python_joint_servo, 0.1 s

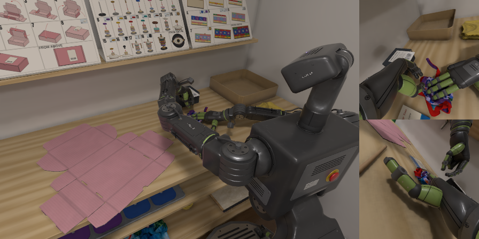R joints 55 30 -70 94 42 -37 16, 560 -2 718, 29 20 -94, 62 71 34, 96, tips 120 35 37, 26 140 100, 4 151 104, -17 140 103, -24 37 55. L joints 84 15 -77 39 109 -64 -19, 650 52 830, -23 -26 -94, -73 68 -1, 18, tips 16 -34 122, 23 -67 125, 6 -67 124, -10 -40 65, -22 -39 59. Torso joints 265. Base. Camera -291 546 1466, 75 -34 -57, -40 -91 2
right.servo_j([0.951, 0.526, -1.213, 1.634, 0.730, -0.648, 0.283])
right.gripper.move(0.096)
right.move_thumb(0.120, 0.035, 0.037)
right.move_index(0.026, 0.140, 0.100)
right.move_middle(0.004, 0.151, 0.104)
right.move_ring(-0.017, 0.140, 0.103)
right.move_little(-0.024, 0.037, 0.055)
left.servo_j([1.471, 0.263, -1.340, 0.687, 1.901, -1.115, -0.340])
left.gripper.move(0.018)
left.move_thumb(0.016, -0.034, 0.122)
left.move_index(0.023, -0.067, 0.125)
left.move_middle(0.006, -0.067, 0.124)
left.move_ring(-0.010, -0.040, 0.065)
left.move_little(-0.022, -0.039, 0.059)
torso.move(0.265)
base.move(0.000, 0.000, 0.000)

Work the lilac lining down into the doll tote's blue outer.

right.servo_j([0.956, 0.524, -1.219, 1.629, 0.738, -0.657, 0.279])
right.gripper.move(0.095)
right.move_index(0.026, 0.139, 0.101)
right.move_middle(0.004, 0.149, 0.105)
right.move_ring(-0.016, 0.140, 0.103)
left.servo_j([1.448, 0.294, -1.322, 0.696, 1.914, -1.112, -0.311])
left.gripper.move(0.030)
left.move_thumb(0.015, -0.024, 0.125)
left.move_index(0.023, -0.070, 0.125)
left.move_middle(0.006, -0.069, 0.125)
left.move_little(-0.021, -0.039, 0.059)
